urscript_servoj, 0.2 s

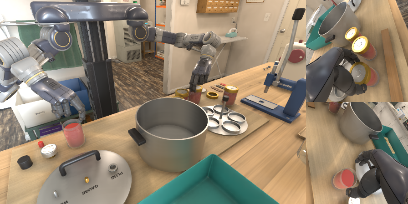R joints 72 60 -62 107 80 -89 -21, 438 -264 134, -1 0 -100, 70 71 -1, 71, tips 15 4 124, 24 90 125, 6 90 125, -10 40 66, -21 39 59. L joints 75 78 -81 87 107 -77 -56, 463 317 104, 0 1 -100, -43 90 1, 58, tips 15 -9 124, 24 -82 125, 6 -83 125, -10 -43 56, -22 -42 51. Torso joints 590. Base. Camera 966 -280 450, -72 48 -50, 55 83 0
servoj([1.2515, 1.0457, -1.0744, 1.8733, 1.3900, -1.5526, -0.3646]) # right
rq_move(65) # right
set_thumb([0.015, 0.004, 0.124]) # right
set_index([0.024, 0.090, 0.125]) # right
set_middle([0.006, 0.090, 0.125]) # right
set_ring([-0.010, 0.040, 0.066]) # right
set_little([-0.021, 0.039, 0.059]) # right
servoj([1.3005, 1.3579, -1.4080, 1.5155, 1.8656, -1.3408, -0.9720]) # left
rq_move(100) # left
set_thumb([0.015, -0.009, 0.124]) # left
set_index([0.024, -0.082, 0.125]) # left
set_middle([0.006, -0.083, 0.125]) # left
set_ring([-0.010, -0.043, 0.056]) # left
set_little([-0.022, -0.042, 0.051]) # left
set_torso([0.590])
set_base([0.000, 0.000, 0.0000])

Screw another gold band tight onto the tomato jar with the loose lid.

servoj([1.2488, 1.0466, -1.0739, 1.8706, 1.3902, -1.5521, -0.3640]) # right
rq_move(64) # right
set_thumb([0.015, 0.003, 0.124]) # right
set_index([0.024, 0.091, 0.125]) # right
servoj([1.2985, 1.3640, -1.4029, 1.5180, 1.8667, -1.3466, -0.9619]) # left
rq_move(91) # left
set_thumb([0.015, -0.007, 0.124]) # left
set_index([0.024, -0.085, 0.125]) # left
set_middle([0.006, -0.086, 0.125]) # left
set_little([-0.021, -0.042, 0.051]) # left
set_base([0.000, 0.000, -0.0002])
